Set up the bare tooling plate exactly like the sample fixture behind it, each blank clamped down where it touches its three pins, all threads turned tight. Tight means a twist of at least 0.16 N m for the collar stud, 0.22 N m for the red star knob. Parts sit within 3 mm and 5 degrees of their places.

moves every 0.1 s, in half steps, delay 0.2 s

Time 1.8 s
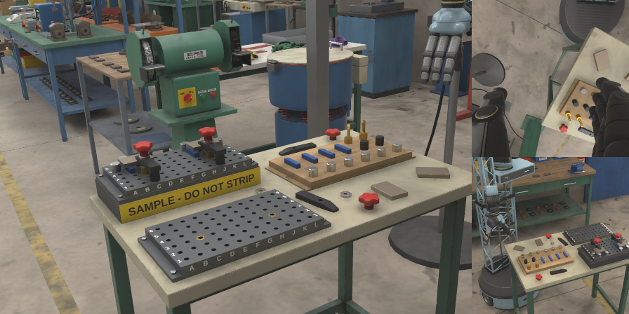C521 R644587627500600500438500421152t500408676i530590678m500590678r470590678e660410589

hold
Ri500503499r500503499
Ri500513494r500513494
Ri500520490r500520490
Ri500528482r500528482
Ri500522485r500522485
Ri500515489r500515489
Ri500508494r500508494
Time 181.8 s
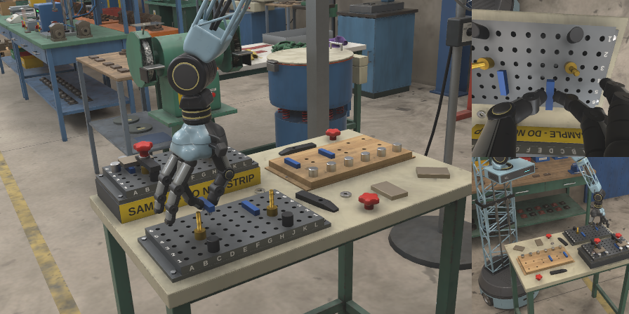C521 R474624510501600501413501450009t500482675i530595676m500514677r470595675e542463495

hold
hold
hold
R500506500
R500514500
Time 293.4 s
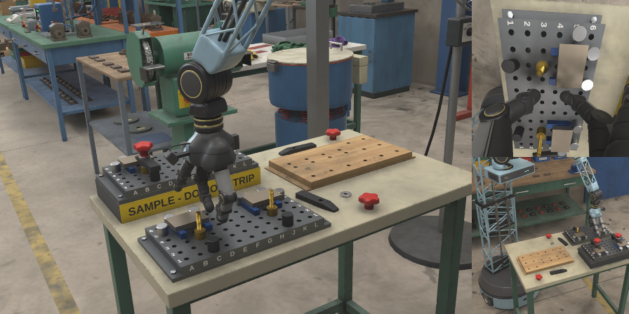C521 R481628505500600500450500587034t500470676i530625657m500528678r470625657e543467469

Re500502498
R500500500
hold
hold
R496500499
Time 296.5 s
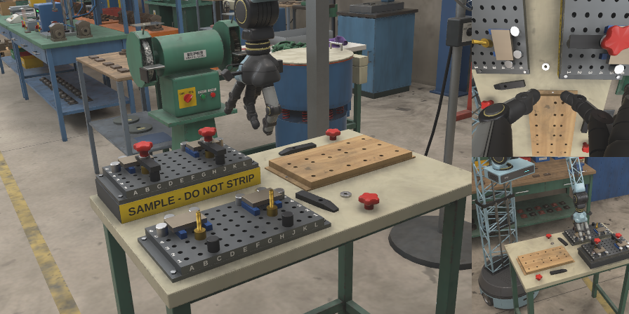C521 R510602574500600500454500589036t500469676i530625657m500529678r470625657e550443514

R553552620
R554554618502504500500
R554554618e523562590
R552556615502502502500e529566590
R552556614502502502500e531570587
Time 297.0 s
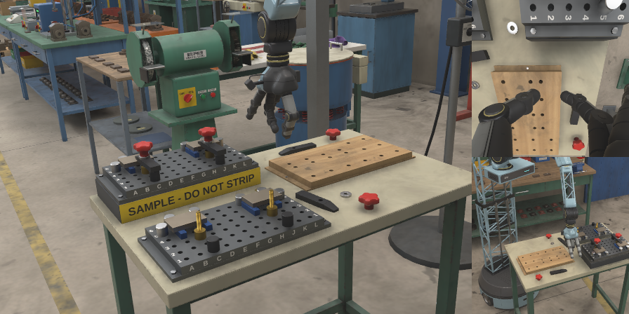C521 R524616605501600499455501589036t500469676i530625657m500529678r470625657e553457540

R549556607
R538548583502502502500
R525538556
R512520530
R505510511
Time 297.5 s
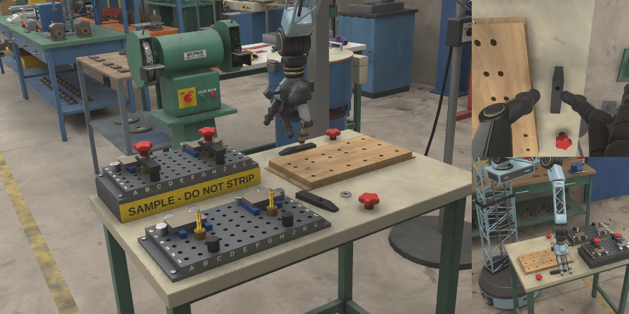C521 R535629631501600500457501590036t500469676i530625657m500529678r470625657e561475561

R500502502
R500500500
hold
hold
R500516500
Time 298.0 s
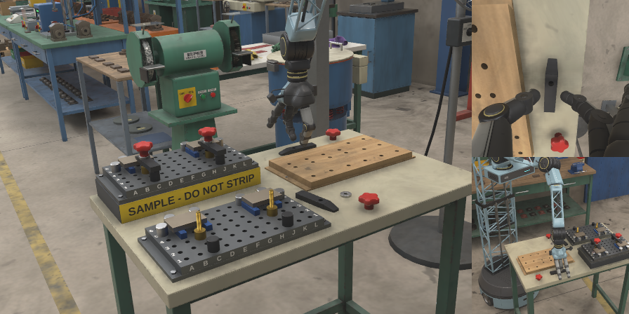C521 R538634637500600500457500590036t500469676i530625657m500529678r470625657e563478564

R500532500500502500500
R502538498
R500528500
R500514500
hold
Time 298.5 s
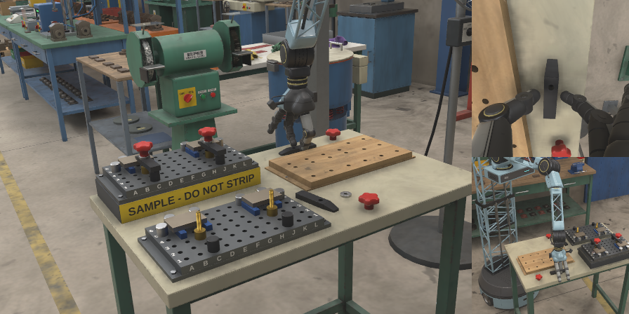C521 R538639637500600500458500591036t500469676i530625657m500529678r470625657e563483565

hold
Rt500503500m500496500
Rt500506500m500493500
Rt500510500m500489500
Rt500505499i500499501m500492498
Rt500517494i500495504m500475489r500496504
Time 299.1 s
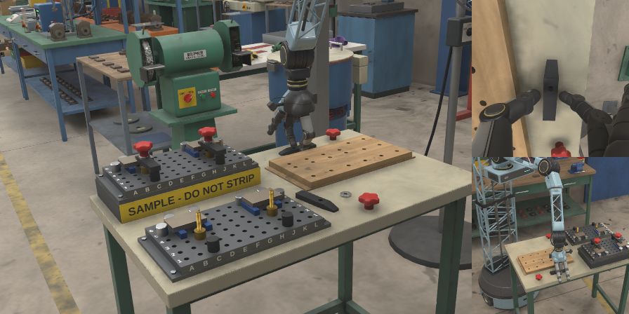C521 R538640637500600500458500591033t500470675i530625657m500526678r470625657e563484565

Rt500525489i500493506m500461479r500493506
Rt500529487i500493506m500458476r500493506
R500504500t500529487i500492506m500458477r500492506
Ri500492506r500492506
Ri500492506r500492506
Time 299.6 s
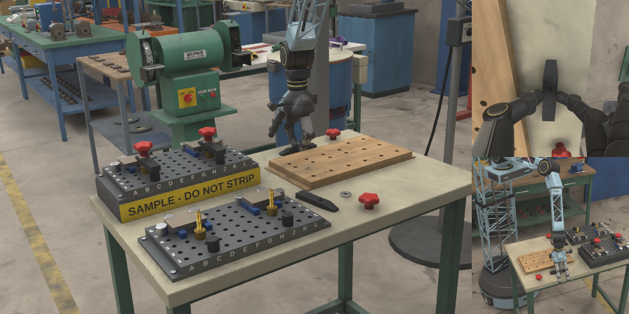C521 R538640637500600500458500591019t500476674i530618663m500519676r470618662e563484565

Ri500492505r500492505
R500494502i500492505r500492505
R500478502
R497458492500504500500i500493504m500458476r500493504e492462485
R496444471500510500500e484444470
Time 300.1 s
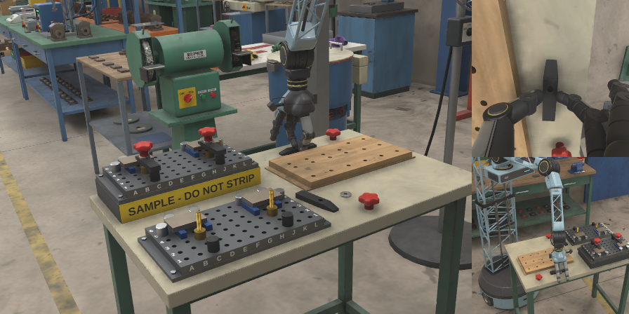C521 R538640637500600500458500591019t500477674i530606671m500519677r470606671e563484565

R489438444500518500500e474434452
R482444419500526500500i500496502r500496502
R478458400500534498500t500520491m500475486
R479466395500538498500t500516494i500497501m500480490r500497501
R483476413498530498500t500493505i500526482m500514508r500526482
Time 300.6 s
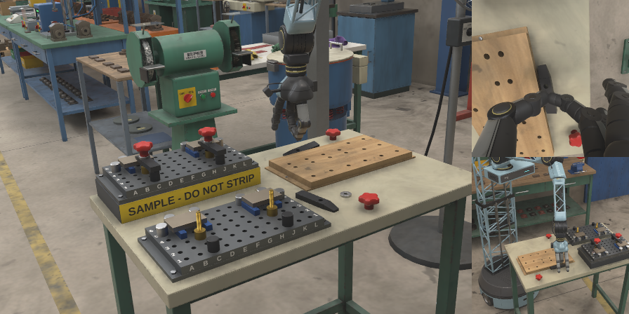C521 R535626624499600500472500596000t500487671i530599675m500503670r470600674e559470556

R492488455498516500500i500520488r500519488
Rt500494503r500516489
R502502502i500509492m500507502r500509492
Ri500505495
R500498498500500500500i500505496
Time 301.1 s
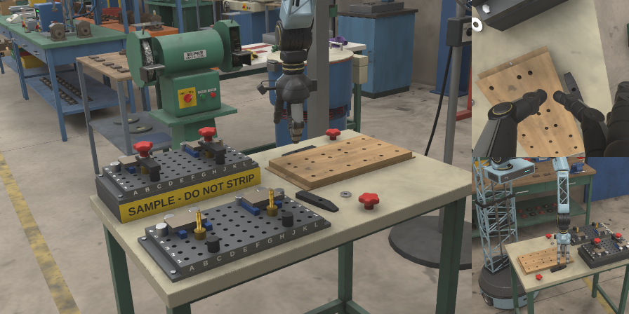C521 R533622610500600500490500599011t500481675i530618663m500516678r470617663e554461543

R502500500i500505496e507494511
Re517486526
Ri500504496e525482540
Re527480540
Re527482540
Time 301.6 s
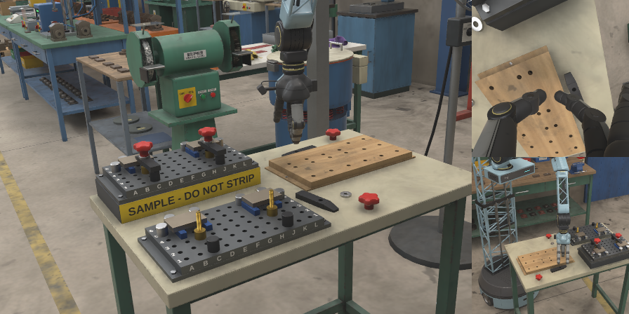C521 R533622610500600500490500599013t500481676i530623659m500517678r470624657e555460546

Re527484538
Re526488536
Re526490536
Re526490534
Re526492534
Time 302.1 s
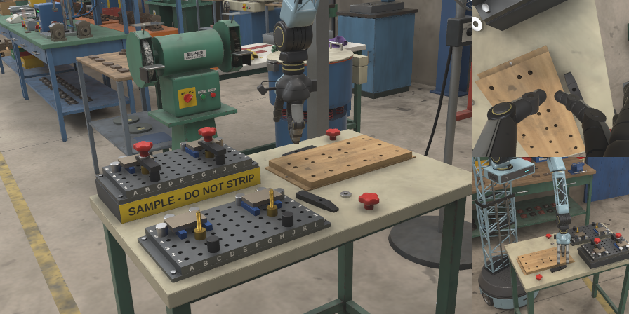C521 R533622610500600500490500599013t500481676i530624657m500517678r470624657e562455556

Re521494527
hold
hold
hold
hold
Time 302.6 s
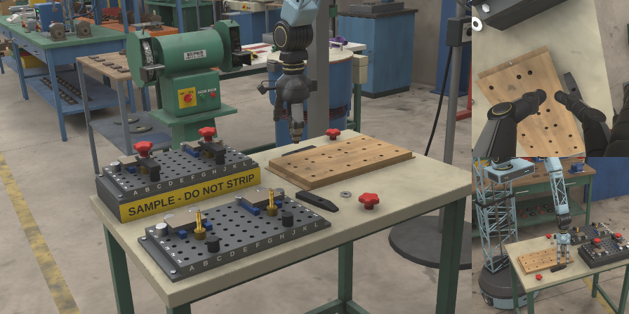C521 R533622610500600500490500599013t500481676i530624657m500517678r470624657e567453562

hold
Rt500497500m500503500
Rt500494500m500506500
Rt500491500m500509500
Rt500489500m500511500
Rt500488500m500512500
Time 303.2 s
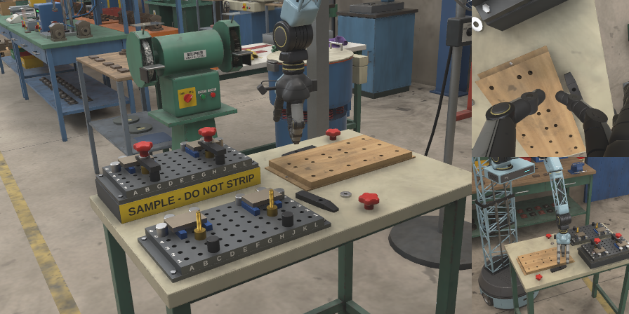C521 R533622610500600500490500599020t500478676i530624657m500521678r470624657e567453562

Rt500487500m500512500
Rt500487500m500512500
Rt500487500m500512500
Rt500487500m500512500
R500498502500502500500t500499500m500500499
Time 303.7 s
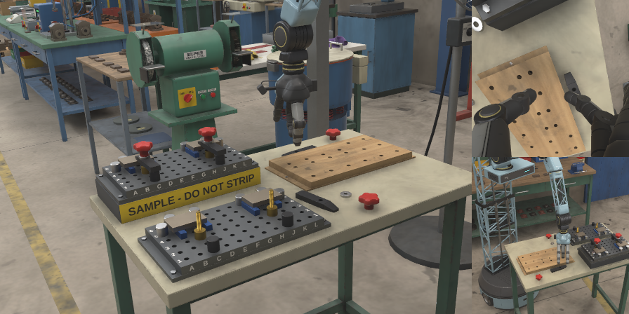C521 R533622610500600500490500599050t500463676i530624657m500536678r470624657e567453562

R501496506500508500500t500499500m500500499
R503494510498516500500t500498500m500502500
R502496512498520500500t500493500m500508501
R502498512498522498500t500490500m500511501
R504500513498522498500t500488500m500511500
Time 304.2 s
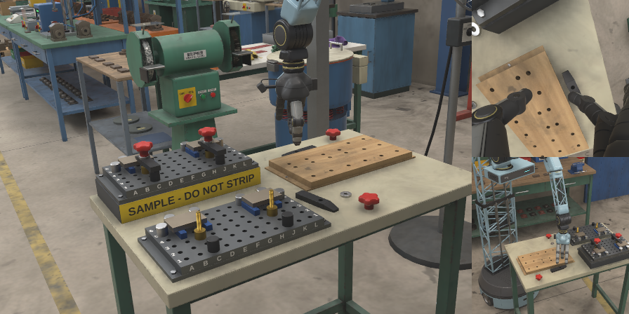C521 R533621611500600500495500600065t500455676i530624657m500543677r470624657e567453562

R504502513500522498500t500487500m500511500
R504502515500522500500t500487500m500512500
R502504512498520500500t500487500m500512500
R504504515498520498500t500487500m500512500
R502504514498522498500t500487500m500512500
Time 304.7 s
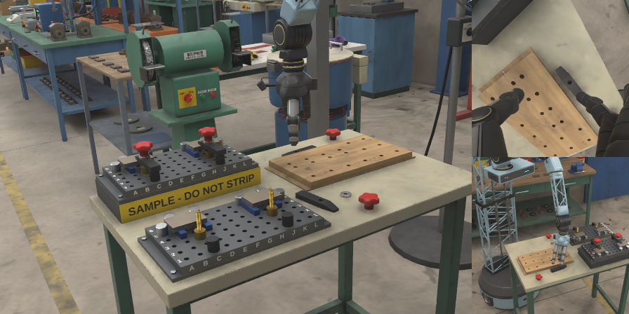C521 R534622614501600499516501599096t500440676i530624657m500559678r470624657e566456562

R502504512500522498500t500487500m500512500
R504506513500522498500t500490500
R504506513498522500500
R502506514498522500500
R504506515500522498500t500499500
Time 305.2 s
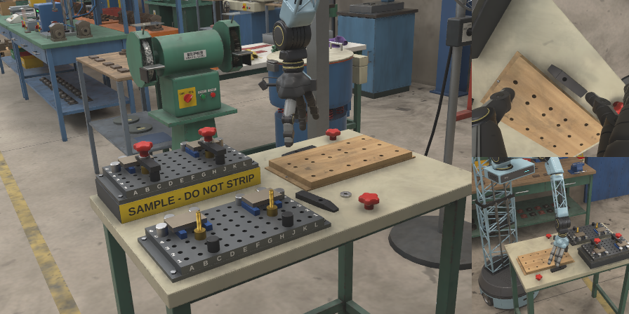C521 R535623618502600497537502593133t500421676i530624657m500577679r470624657e565459562

R504508513500520498500
R502508512500520498500
R502508514498522498500
R502508514498522498500
R504510513500520498500t500501500
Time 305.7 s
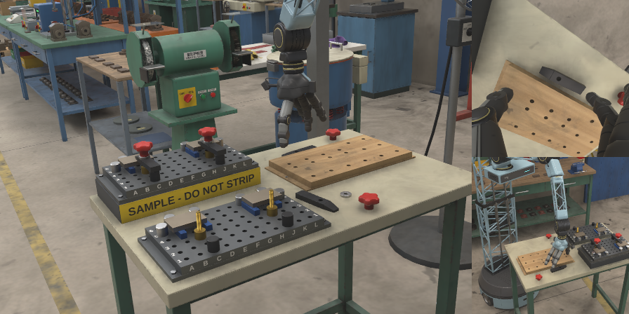C521 R535625621503600496554502584135t500419676i530624657m500578679r470624657e564463562

R504510513500520498500
R502510512500522498500
R502510514500522498500
R502512512498522498500
R504512513498520498500
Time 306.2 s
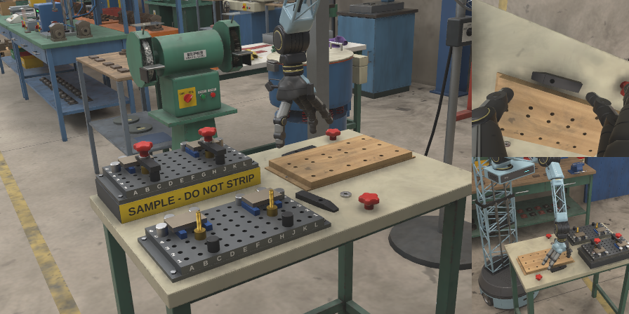C521 R536627625504600494570501572135t500420676i530624657m500578679r470624657e564468563

R504514515500520498500
R502516512500518498500
R501514508500514500500
R501510504500508500500
hold
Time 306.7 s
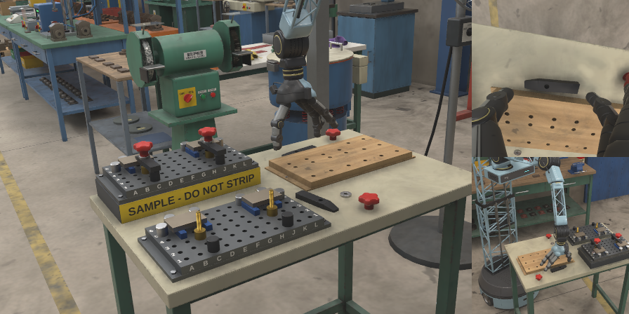C521 R537631628505600493582500558134t500420676i530624657m500578679r470624657e563475564

hold
R500502500
R502514502500502500500
R502526502
R502530500
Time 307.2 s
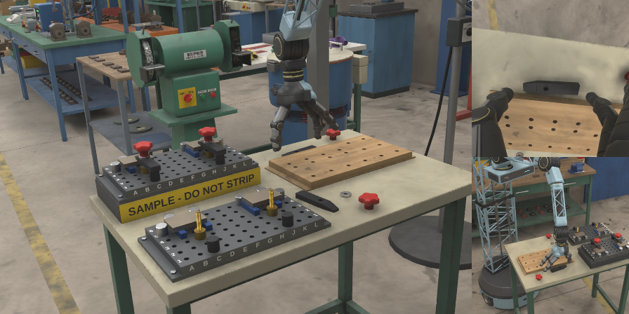C521 R537632629505600493583500556134t500420676i530624657m500578679r470624657e563476564

R500524500
R500520500
R500518500
hold
R500504500
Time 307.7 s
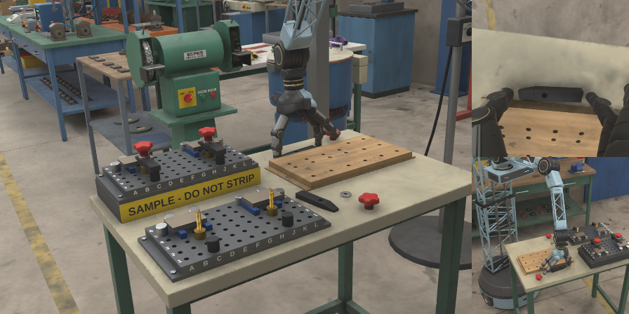C521 R537639629505600493583500555134t500420676i530624657m500578679r470624657e564482565

hold
hold
R500502500
R500504500
hold
R500504500m500500499
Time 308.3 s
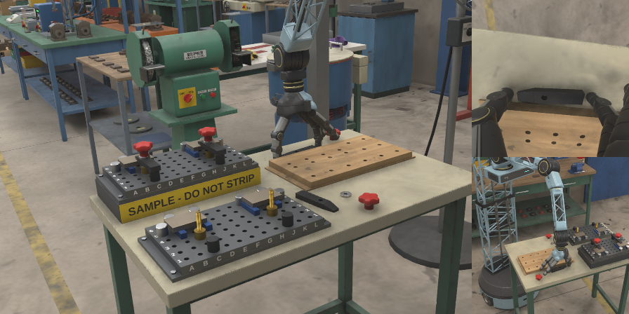C521 R537640629505600493583500555135t500420676i530624657m500578679r470624657e564483565

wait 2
Rt500501500m500498500
Rt500505500m500494501
Rt500508500m500491501
Rt500511500m500493501
Rm500493501
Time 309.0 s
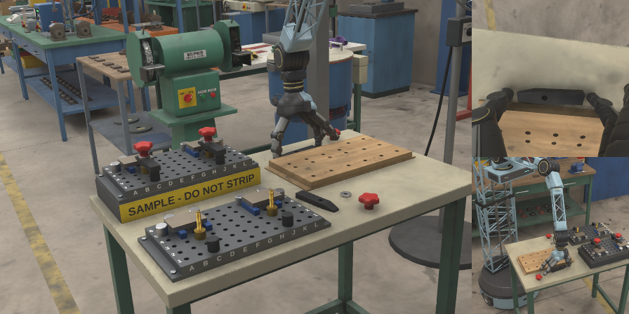C521 R537640629505600493583500555135t500420676i530624657m500579677r470624657e564484565

Rm500494500
Rt500499500
Rt500494500m500494500
Rt500501501i500499501m500491502r500499501
Rt500514502i500495505m500474502r500496504
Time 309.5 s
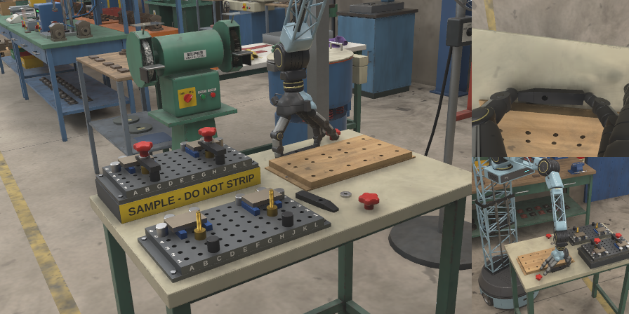C521 R537640629505600493583500555121t500428676i530624657m500573677r470624657e564484565

Rt500526502i500493506m500459500r500493506
Rt500527501i500493506m500456498r500492506
Rt500529500i500492506m500455496r500492506
Ri500492506r500492506
R500504498i500492506m500456497r500492505
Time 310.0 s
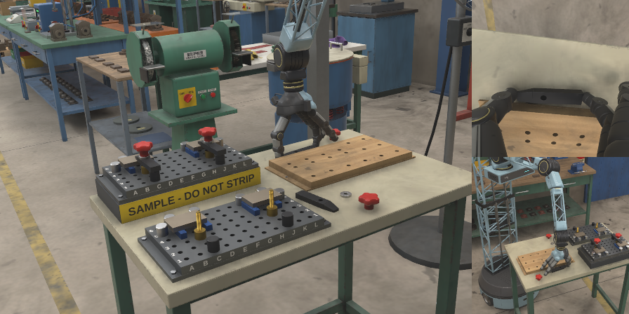C521 R537640629505600493583499555117t500428677i530618662m500568678r470618662e564484565

R500496498t500526500i500492505m500459497r500492505
R500484498t500523500i500492505m500462498r500492505
R500474500t500522501i500493504m500465499r500492505
R502466500t500520501i500493504m500467499r500492505
R502468500t500519501i500494503m500469499r500491504
